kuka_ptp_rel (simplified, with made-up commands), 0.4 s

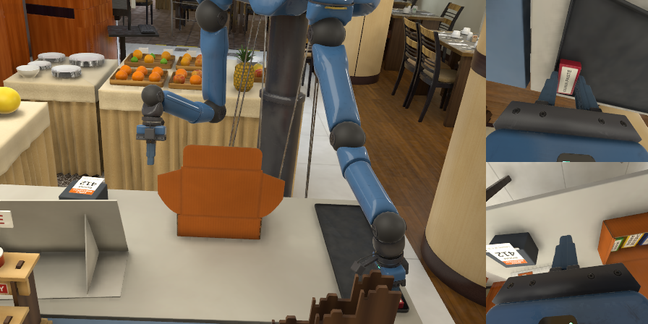R joints 13 -10 129 14 -104 -38, 406 -235 916, 29 18 -94, -51 86 1, 0. L joints 40 43 35 -12 -78 89, 495 626 809, -12 16 -98, -80 -60 0, 34. Torso joints 704. Base. Camera 1541 719 1643, -80 -42 -44, -49 87 6

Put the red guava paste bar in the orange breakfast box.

L: PTP_REL {A1 -0.08, A2 -11.02, A3 28.49, A4 1.60, A5 -15.23, A6 -12.78}
L: GRIP(25.4)
